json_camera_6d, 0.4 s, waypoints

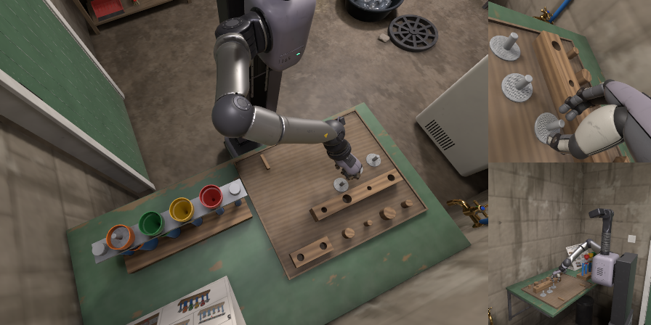R 325 26 821, 4 35 93, 80 54 -24, 27, tips 12 20 104, 20 59 106, 6 59 105, -8 34 55. Base. Camera 869, -3 -36 -93
{"arm": {"position": [0.325, 0.026, 0.821], "rotation": [0.593, -0.761, 0.265, 0.804, 0.545, -0.236], "gripper": 0.027, "thumb": [0.012, 0.020, 0.104], "index": [0.020, 0.059, 0.106], "middle": [0.006, 0.059, 0.105], "ring": [-0.008, 0.034, 0.055]}, "base": [0.000, 0.000, 0.000]}

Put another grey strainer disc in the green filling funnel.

{"arm": {"position": [0.328, 0.036, 0.812], "rotation": [0.319, -0.891, 0.324, 0.947, 0.288, -0.141], "gripper": 0.027, "thumb": [0.012, 0.019, 0.104], "index": [0.020, 0.059, 0.106], "middle": [0.006, 0.059, 0.105], "ring": [-0.008, 0.034, 0.056]}, "base": [0.000, 0.000, 0.000]}
